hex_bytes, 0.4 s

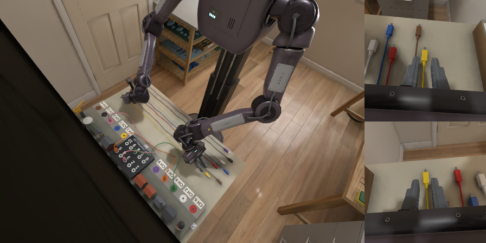R -260 816 698, -57 62 54, 69 0 72, 19. L 186 817 268, 57 61 -55, -69 0 -72, 19. Base. Camera 1661, 8 84 54, 99 -10 0

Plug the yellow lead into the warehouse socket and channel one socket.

7F6802958800800800D437FC80E960800800800D43800800800
